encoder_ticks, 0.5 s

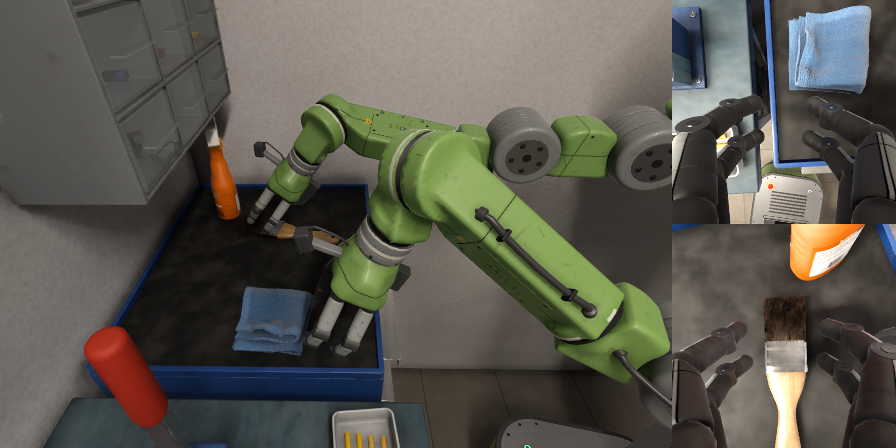R joints -4 59 18 24 153 79 -105, 845 -163 53, 56 -3 -83, -5 -100 1, 64, tips 18 -40 147, 18 39 146, -18 40 147, -18 -40 146. L joints -12 10 73 42 126 127 -120, 646 117 99, 40 6 -91, 12 -99 -1, 38, tips 18 27 147, 18 -27 147, -18 -27 147, -18 27 147. Torso joints 639. Camera 561 414 502, 18 -77 -61, -98 -22 -1
2003,2716,2248,2324,3792,2944,850,64,18,-40,147,18,39,146,-18,40,147,-18,-40,146,1915,2158,2883,2525,3486,3498,683,38,18,27,147,18,-27,147,-18,-27,147,-18,27,147,639

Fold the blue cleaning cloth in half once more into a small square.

2003,2716,2248,2324,3792,2946,849,64,18,-40,147,18,40,146,-18,40,147,-18,-40,146,1917,2417,2638,2408,3579,3356,777,38,18,27,147,18,-27,147,-18,-27,147,-18,26,147,639
